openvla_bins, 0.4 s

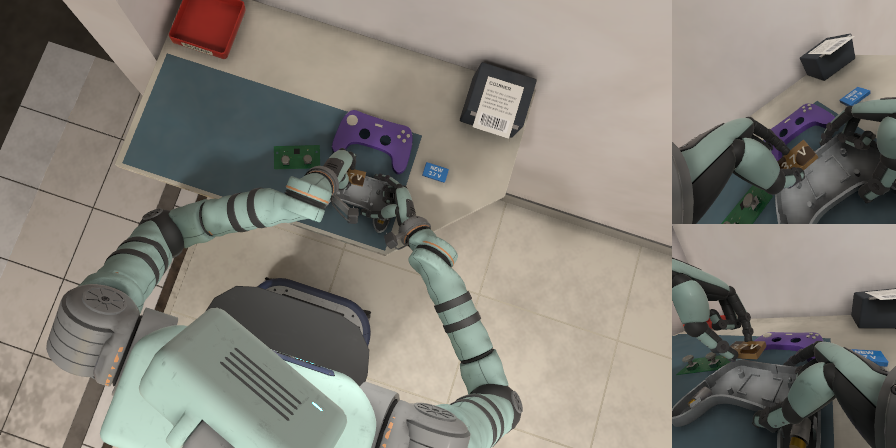R 75 -59 1215, -76 -17 63, 34 -93 15, 45, tips 14 1 105, 13 80 105, 5 38 53. L 26 -98 1172, 21 19 96, -29 95 -12, 13, tips 16 -22 104, 14 -58 105, 5 -38 53. Base. Camera 1204, 1 -16 -99

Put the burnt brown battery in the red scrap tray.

129 126 120 128 128 128 180 127 121 127 128 133 127 128 128 132 86 78 125 137 124 109 0 128 128 128 128 128 128 128 128 128 128 128 128
